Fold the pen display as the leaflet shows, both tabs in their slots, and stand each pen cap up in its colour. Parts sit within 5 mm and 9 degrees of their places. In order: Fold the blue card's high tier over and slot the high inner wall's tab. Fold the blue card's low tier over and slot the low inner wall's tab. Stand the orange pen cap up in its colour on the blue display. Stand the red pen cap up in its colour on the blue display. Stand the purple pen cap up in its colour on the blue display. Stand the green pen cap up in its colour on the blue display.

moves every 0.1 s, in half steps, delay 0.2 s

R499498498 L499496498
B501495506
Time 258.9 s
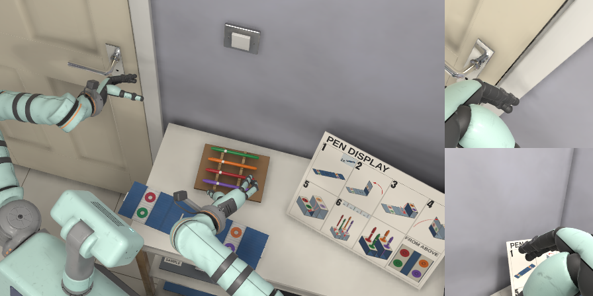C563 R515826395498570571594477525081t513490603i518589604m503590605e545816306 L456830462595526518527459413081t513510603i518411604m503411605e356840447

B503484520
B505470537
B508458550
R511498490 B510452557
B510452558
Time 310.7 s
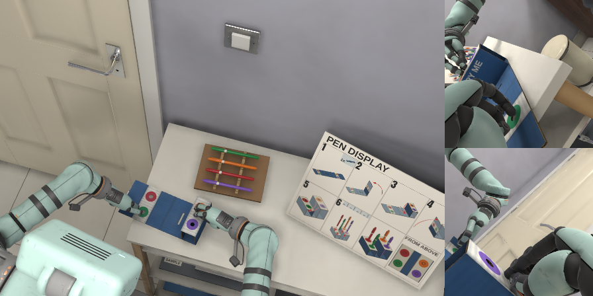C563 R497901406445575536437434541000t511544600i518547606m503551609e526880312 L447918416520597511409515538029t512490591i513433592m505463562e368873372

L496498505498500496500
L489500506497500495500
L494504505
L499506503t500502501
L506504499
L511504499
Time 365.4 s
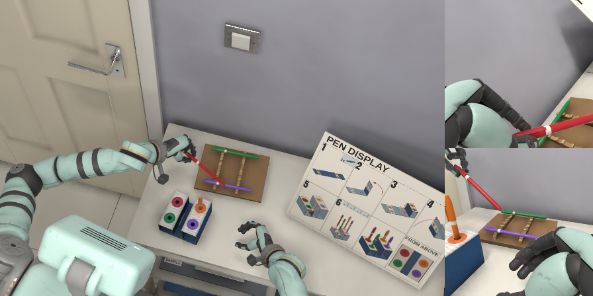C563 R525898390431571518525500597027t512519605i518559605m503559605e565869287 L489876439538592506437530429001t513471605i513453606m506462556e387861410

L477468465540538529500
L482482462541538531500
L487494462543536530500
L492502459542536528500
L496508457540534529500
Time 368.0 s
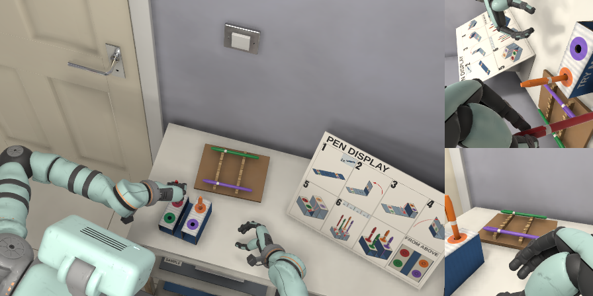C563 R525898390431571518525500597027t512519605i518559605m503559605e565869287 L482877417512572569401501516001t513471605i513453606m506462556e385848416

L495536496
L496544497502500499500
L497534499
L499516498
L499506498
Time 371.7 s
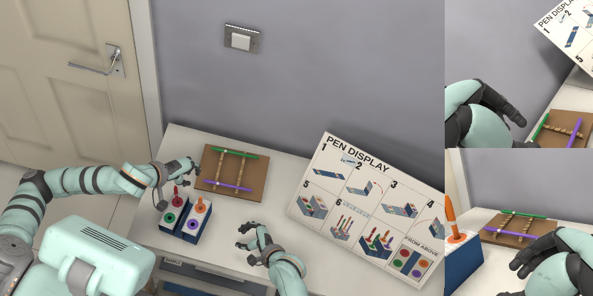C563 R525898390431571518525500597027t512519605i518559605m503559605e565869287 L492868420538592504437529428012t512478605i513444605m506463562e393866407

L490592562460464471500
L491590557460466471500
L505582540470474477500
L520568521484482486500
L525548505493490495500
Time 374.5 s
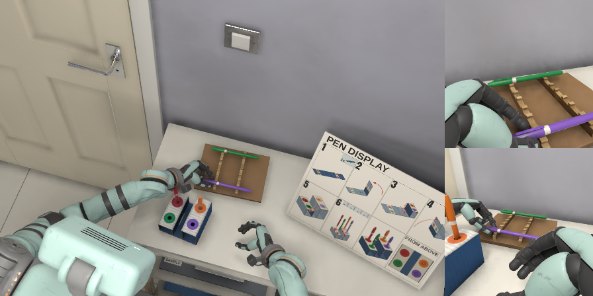C563 R525898390431571518525500597027t512519605i518559605m503559605e565869287 L504911437569570485479500402004t512473605i513449605m506463562e402885387

Li500505500
Li501505500
Lt500498500i500502499
Lt500494499i501505498m500500499
Lm500500497
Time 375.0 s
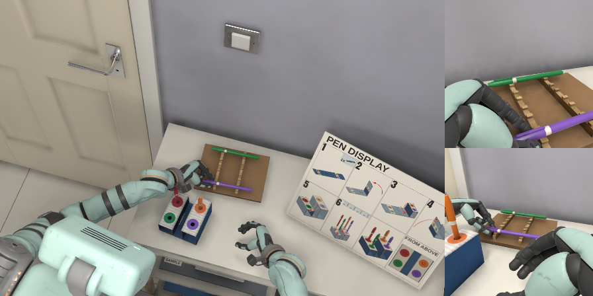C563 R525898390431571518525500597027t512519605i518559605m503559605e565869287 L504911437569570485479500402004t513475604i514454606m506463562e402885388

Lt500494499i501506498
Lm500500497
Lm500500497
hold
hold
L495488498
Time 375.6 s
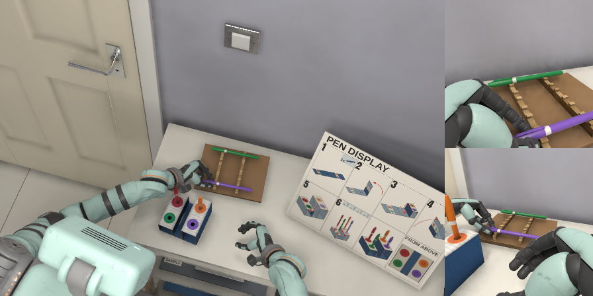C563 R525898390431571518525500597027t512519605i518559605m503559605e565869287 L504911437569570485479500402002t513474605i514454605m506463557e402885387

L491472500e492492511
L489434508501500502500e489482526
L485398510505504504500e490472537
L488390486520516512500e489468540
L494398458533528521500
L495414444539536527500
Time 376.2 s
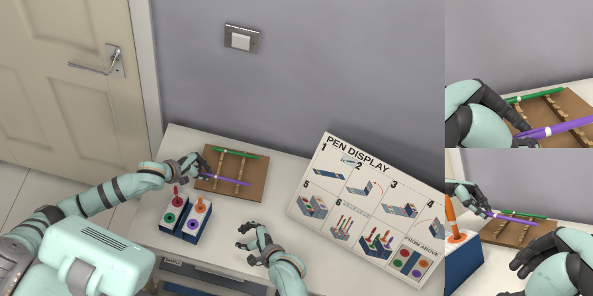C563 R525898390431571518525500597027t512519605i518559605m503559605e565869287 L502898439568572486478501402002t512474605i514454605m506463557e399882392

L495426439543538530500
L496440441544538531500
L496452445544540531500
L494462449543540530500
L490470451543540530500
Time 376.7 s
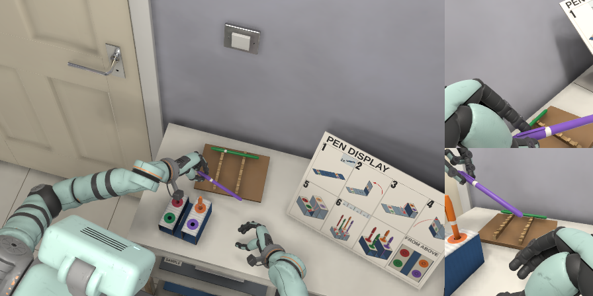C563 R525898390431571518525500597027t512519605i518559605m503559605e565869287 L500878426548588497450524417002t512474605i514454605m506463557e398872402

L490478455544538531500
L489482458544538531500
L489484458543538530500
L488486456543538530500e510456524
L487486457541538531500
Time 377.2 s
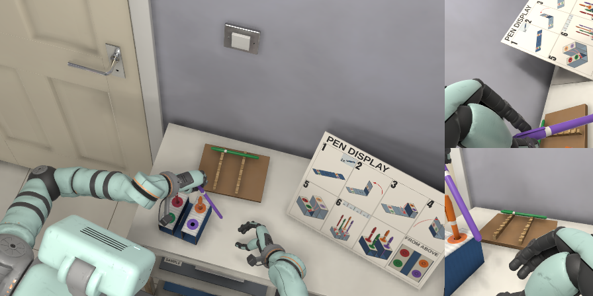C563 R525898390431571518525500597027t512519605i518559605m503559605e565869287 L497870413522594527414532460002t512474605i514454605m506463557e400861410

L488486459541538531500
L488486459543538530500
L488490459542536528500
L490504469529526521500
L492516481516514514500
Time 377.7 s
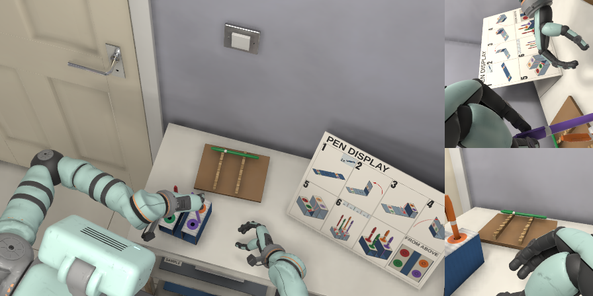C563 R525898390431571518525500597027t512519605i518559605m503559605e565869287 L494866403512580559401512505002t512474605i514454605m506463557e404850416

L495512491507506505500
hold
L497498499500500500500t501494498i501505498m500500499
hold
hold
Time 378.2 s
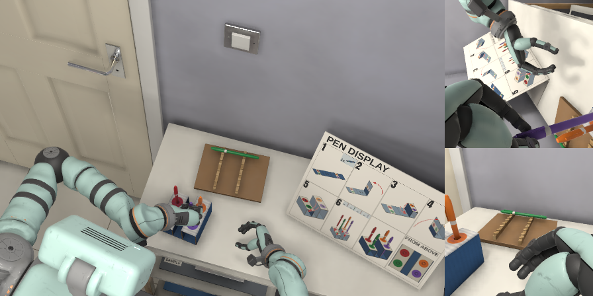C563 R525898390431571518525500597027t512519605i518559605m503559605e565869287 L493868398513571570402499519002t512474605i514454605m506463557e406848416

L504500498
L507504496
L503504496
L499504498
L497508499
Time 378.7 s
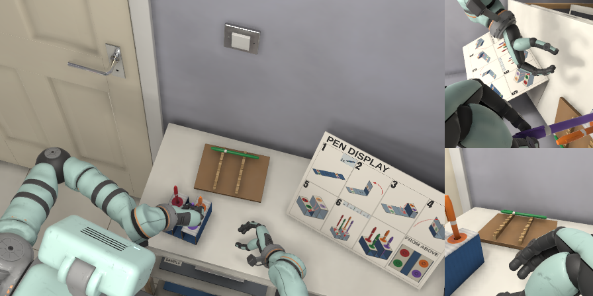C563 R525898390431571518525500597027t512519605i518559605m503559605e565869287 L494869398512571570402499519002t513473604i514454605m506463556e407849416

L496508497
hold
L497500499
hold
hold
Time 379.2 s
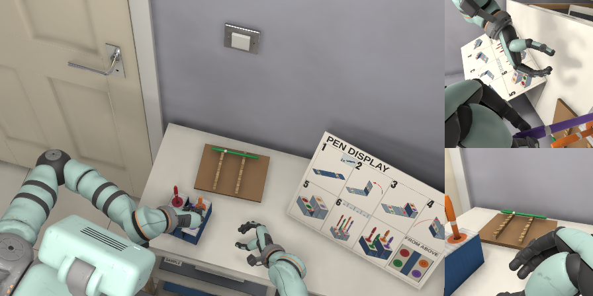C563 R525898390431571518525500597027t512519605i518559605m503559605e565869287 L494871398512571570402499519002t513473604i514454605m506463556e407850415

L496508500498498496500
L492520502497496495500
L494534501497498495500
L497546499
L497552499
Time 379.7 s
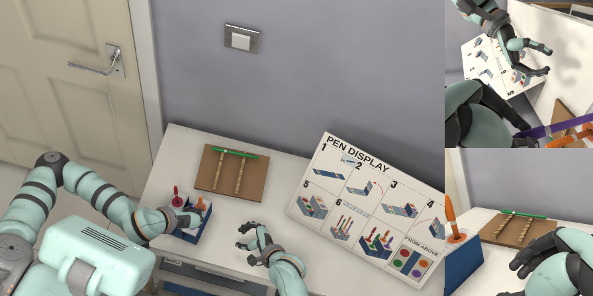C563 R525898390431571518525500597027t512519605i518559605m503559605e565869287 L493874398513571569402501517002t513473604i514454605m506463556e405852414

L496548497e491518491
L496534497
L497516499
hold
L497500499
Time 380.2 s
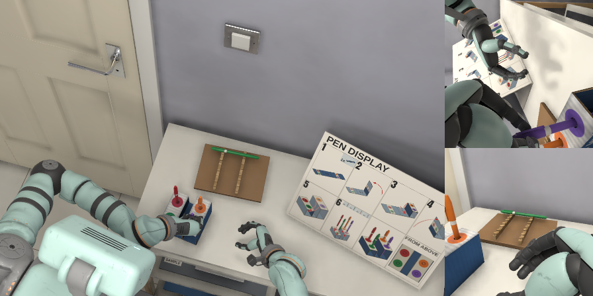C563 R525898390431571518525500597027t512519605i518559605m503559605e565869287 L493887398514572568402502517002t513473604i514454605m506463556e402859412

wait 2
Lt501496499i500504499
Lt500499500i500501500
Lt500501500i500499500
Lt500502500
Lt500502500i500498500
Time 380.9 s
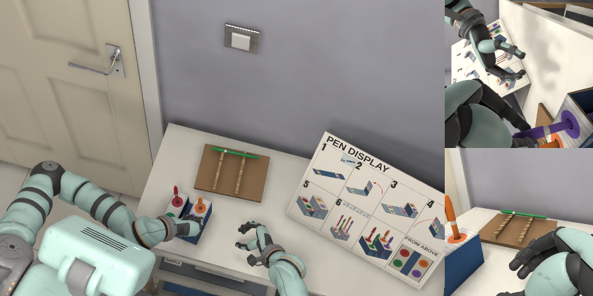C563 R525898390431571518525500597027t512519605i518559605m503559605e565869287 L493888398514572568402502517003t512473604i513453606m506463556e402859411

Lt501502500i500497500
Lt500505500i499493500m500500501
Lt500503500i499493500m500501503
Lt500501500
Li500497500m500501503
L497490495500498500500
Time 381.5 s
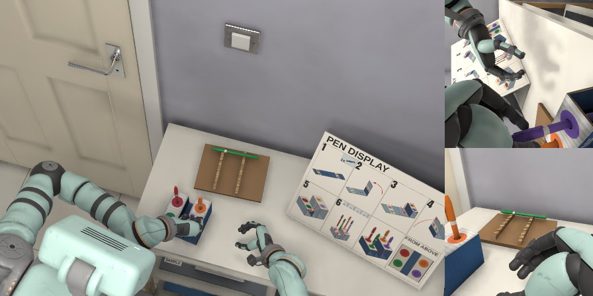C563 R525898390431571518525500597027t512519605i518559605m503559605e565869287 L493888398514572568402502517010t512478604i513447605m506463557e402859411

L493458470497496499500m500500502
L488430452493494495500
L492442493478482484500m499500502
L498468548465470476500
L500484577458466472500m500499501
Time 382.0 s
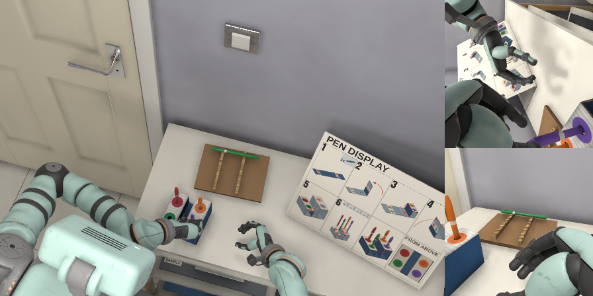C563 R525898390431571518525500597027t512519605i518559605m503559605e565869287 L492880393513573567401504515011t512477604i513444605m506464560e405860410

L501490583460464471500m500499501e457502500
L501494583460464471500e465504498
L500496581460464471500
L500500581460464471500
L501506583460466471500
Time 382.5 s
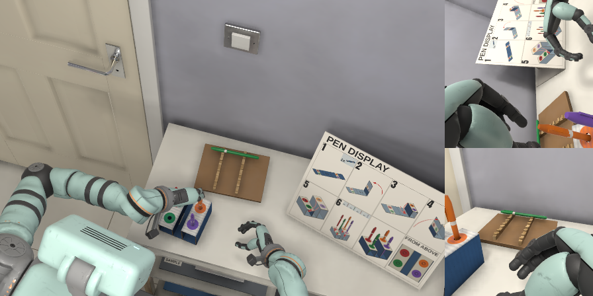C563 R525898390431571518525500597027t512519605i518559605m503559605e565869287 L493876411517591539407527477011t512477604i513444606m505464562e395861410

L501516583460466471500
L501524583460464471500
L500532581460464471500
L500540581460464471500
L500544581460464471500
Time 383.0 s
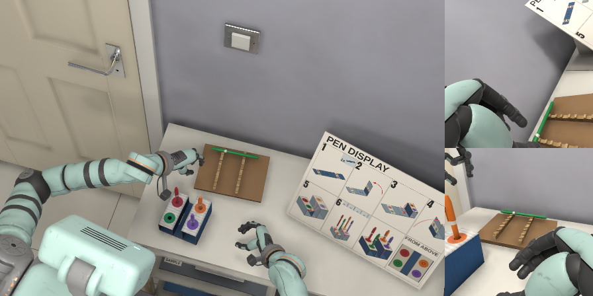C563 R525898390432571518525500597027t512519605i518559605m503559605e565869287 L494880434534594509430531436011t512477604i513444606m505464562e391866407

L499548580460464471500
L501548579461464473500
L503548575462466475500
L514550556471472479500
L527552534481480485500
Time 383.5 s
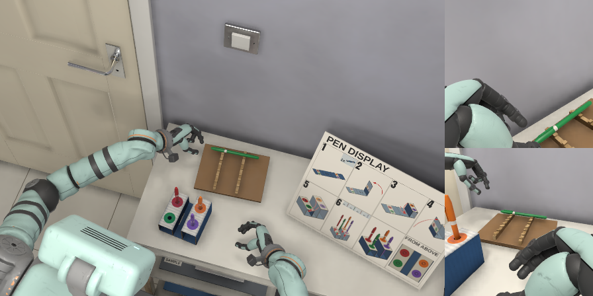C563 R525898390432571518525500597027t512519605i518559605m503559605e565869287 L495892457558580488464513408011t512477604i513444606m505464562e397871404

L531540511492490493500
L525524496499498498500
L512512494
L504502495
hold
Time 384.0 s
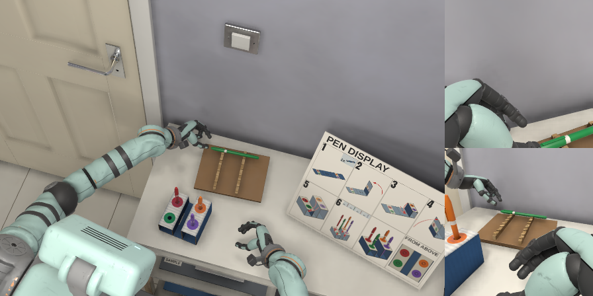C563 R525898390431571518525500597027t512519605i518559605m503559605e565869287 L501904465569570485479500402011t512477604i513444606m505464562e408871402

hold
L509508495
L521520493
L526520493
L521518493
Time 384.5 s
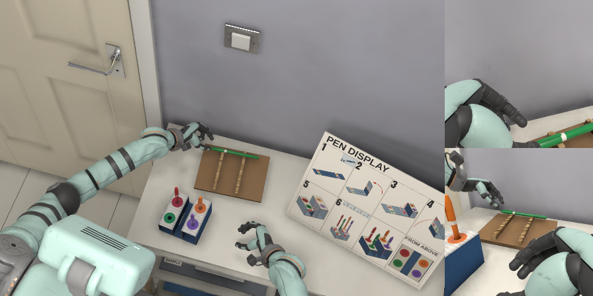C563 R525898390432571518525500597027t512519605i518559605m503559605e565869287 L504906465569571485479500402011t512477604i513444606m505464562e410871402

L512514494
L507506496
L503500496
hold
hold
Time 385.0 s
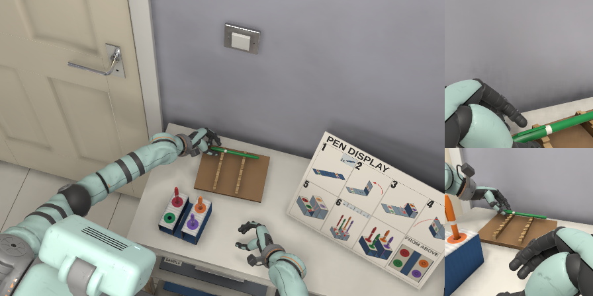C563 R525898390431571518525500597027t512519605i518559605m503559605e565869287 L509911464569571485479500402011t512477604i513444606m505464562e417870401

hold
Lt500496500i500505500
hold
Lt500496500i500506500
Lt500496500i500506500
Li500506500
Lt500496500i501506499
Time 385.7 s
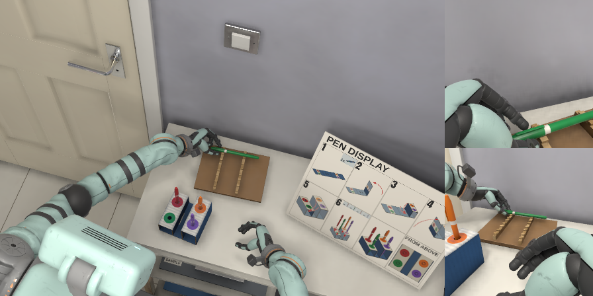C563 R525898390431571518525500597027t512519605i518559605m503559605e565869287 L509912463569571485479500402006t513474604i513448606m505464562e417870400

Lt500499500i500504499
Lt501495498i501506497m500500498
Lm500500497
Lt501493498i501507498
Li501506499m500500497
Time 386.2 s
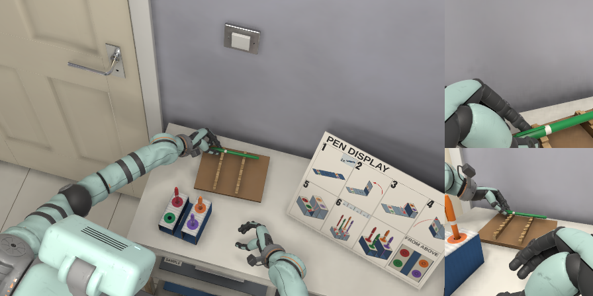C563 R525898390431571518525500597027t512519605i518559605m503559605e565869287 L509912463569571485479500402002t512473605i513453606m505464562e417870400

hold
Li501507498m500500497
L497492499
L497486499
L492458493504502503500
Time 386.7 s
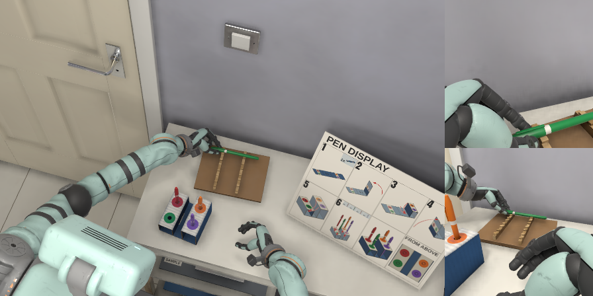C563 R525898390431571518525500597027t512519605i518559605m503559605e565869287 L509912463569571485479500402001t513472604i513453606m505463558e417870400

L480416483509508504500e454500515
L462394470520518508500e427496520
L442402454532530513500
L430410444537536515500
L426414441540538515500
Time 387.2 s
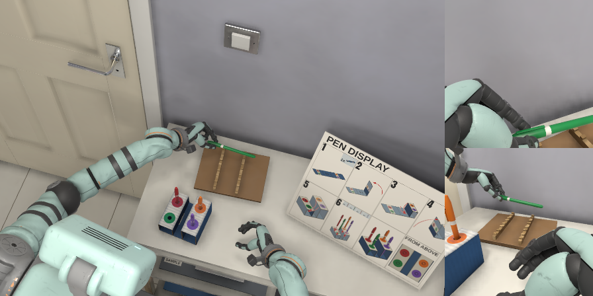C563 R525898390431571518525500597027t512519605i518559605m503559605e565869287 L505896460565575487473507404001t513472604i513453606m505463556e407870403

L426416441541540517500
L426414441538540516500
L427416439538540516500
L429420438542540519500
L437430436544542520500
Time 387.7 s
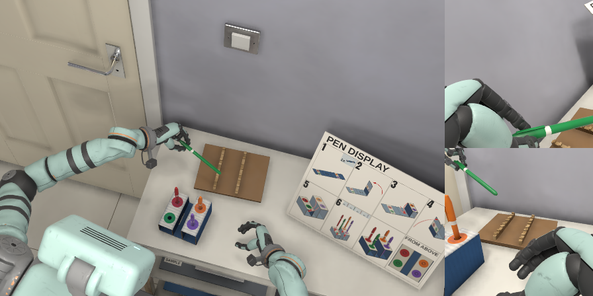C563 R525898390431571518525500597027t512519605i518559605m503559605e565869287 L484873445550586498440534428001t513472604i513453606m505463556e380863408

L452446435544544520500
L470468439544544520500
L486490442544544520500
L499508442546544519500
L513524443546544519500
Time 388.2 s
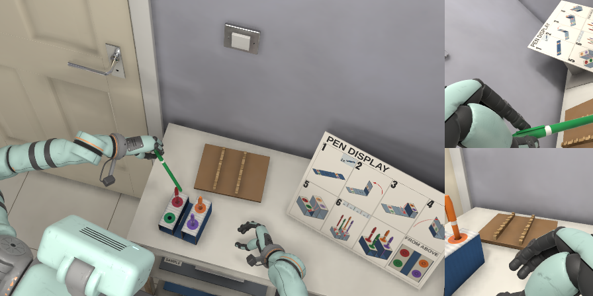C563 R525898390431571518525500597027t512519605i518559605m503559605e565869287 L469858429537591520413542474001t513472604i513453606m505463556e362847409

L520532444544544520500
L520534444544544520500
L519536445546542519500
L519536445546542519500
L514536454536534517500
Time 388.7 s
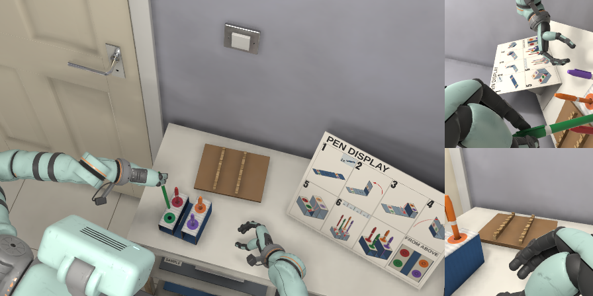C563 R525898390432571518525500597027t512519605i518559605m503559605e565869287 L473864414535582545407524528001t513472604i513453606m505463556e365847410

L508534471521520509500
L503524485509510504500t499495499
L499508494504504503500
hold
hold
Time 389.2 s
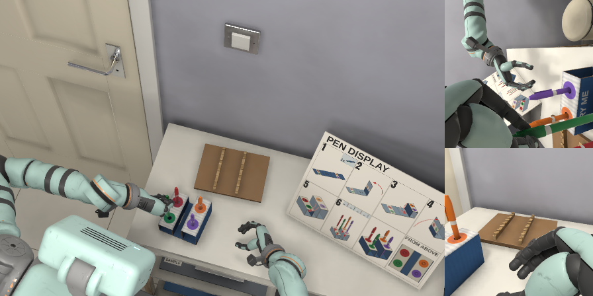C563 R525898390431571518525500597027t512519605i518559605m503559605e565869287 L476874405539572558416501554001t513472604i513453606m505463556e371851411

L505500497
L509502495
L506502495
L501502497
L497502499
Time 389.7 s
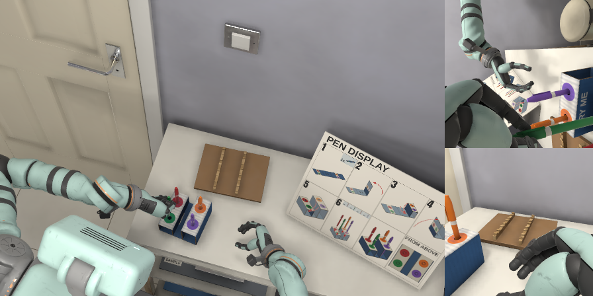C563 R525898390432571518525500597027t512519605i518559605m503559605e565869287 L477875405539572558417500555001t512472604i513453606m505463556e372851411

L496504497
L498508496t501494498
L499508498
hold
hold
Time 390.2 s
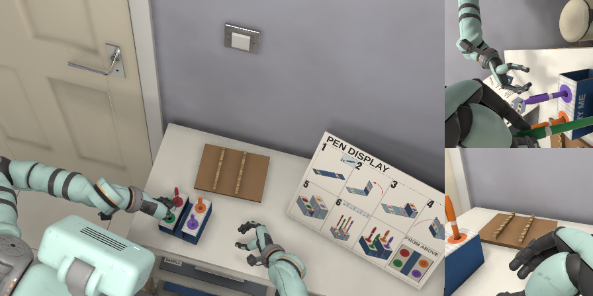C563 R525898390432571518525500597027t512519605i518559605m503559605e565869287 L478877404539572558417500555001t512472604i513453606m505463556e372853411

hold
hold
L497492499
L497484499
hold
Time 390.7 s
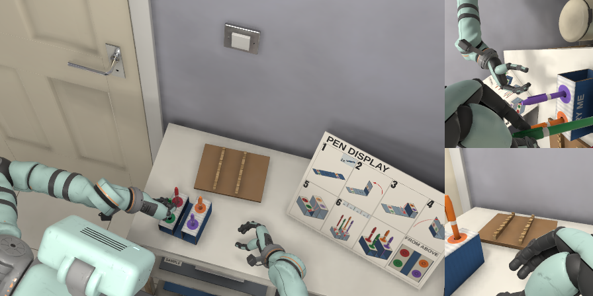C563 R525898390431571518525500597027t512519605i518559605m503559605e565869287 L478877404539572558417500555001t511472604i513453606m505463556e372853411

L499494498
hold
L499496498
L497496499499500498500t502494499
L494498501496494493500
L488500502494488488500
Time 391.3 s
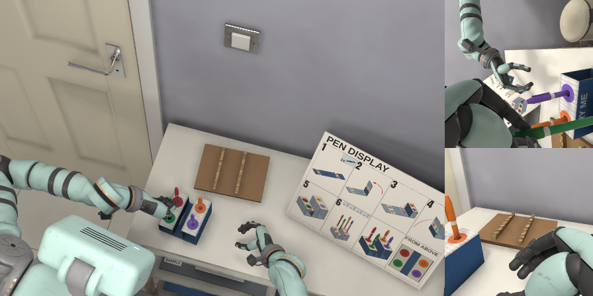C563 R525898390431571518525500597027t512519605i518559605m503559605e565869287 L478875404539572558417500555001t512472604i513453606m505463556e372852411

L489502501495490491500
L496504500
L499508498
L499508498
L499504498
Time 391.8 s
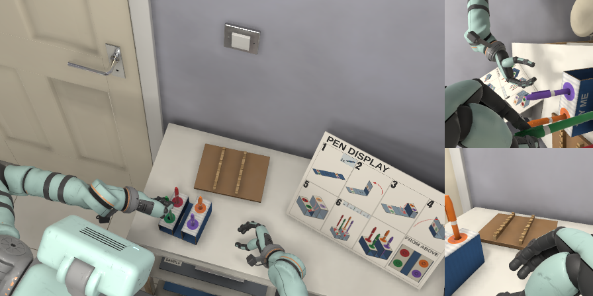C563 R525898390432571518525500597027t512519605i518559605m503559605e565869287 L476876405539571558414507550001t513472604i513453606m505463556e369856408

hold
hold
L499490498
L499482498
hold
L497494499
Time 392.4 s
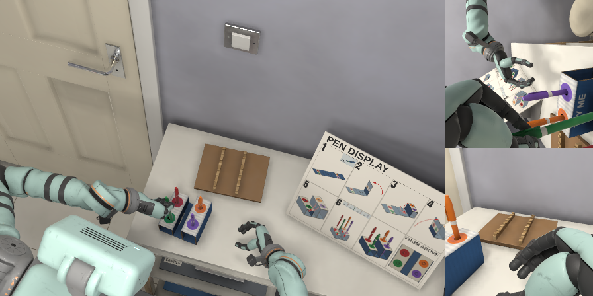C563 R525898390431571518525500597027t512519605i518559605m503559605e565869287 L476877405539571558414507550001t513472605i513453606m505463556e369856408

hold
hold
L495498503
L491498505
L493500504
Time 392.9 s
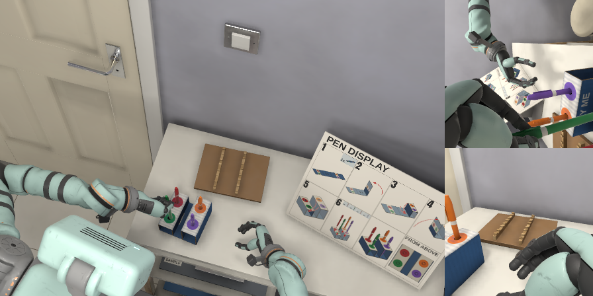C563 R525898390431571518525500597027t512519605i518559605m503559605e565869287 L476875405539571558414507550001t513472605i513453606m505463556e369855408

L496502500
L497504499
L499506498
L499508498
L499508498
